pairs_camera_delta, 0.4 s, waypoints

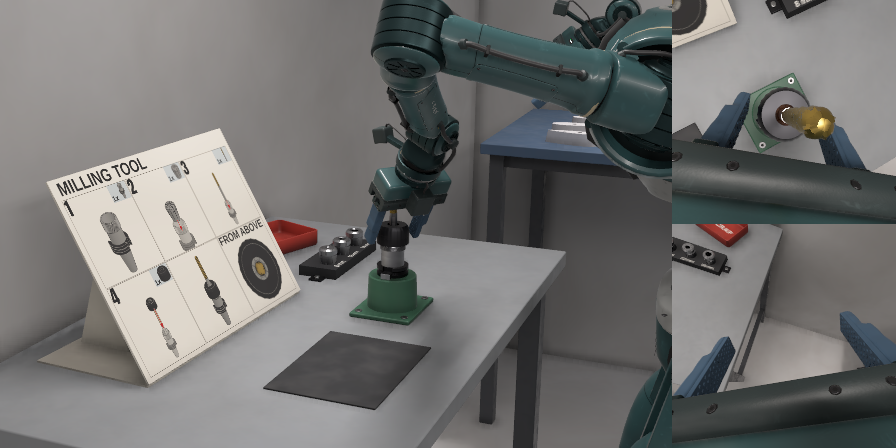R 377 -263 2028, -71 58 41, -1 -58 81, 110. L 89 12 1664, -23 71 67, 89 -12 44, 68. Base. Camera 599, 0 -96 -28

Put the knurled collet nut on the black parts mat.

R: position x=+0 y=+0 z=+0 | L: position x=-1 y=-1 z=+1 rotation rx=-0.1 ry=+25.8 rz=+7.6 | base forward=+0 left=+0 turn_left=+0.0
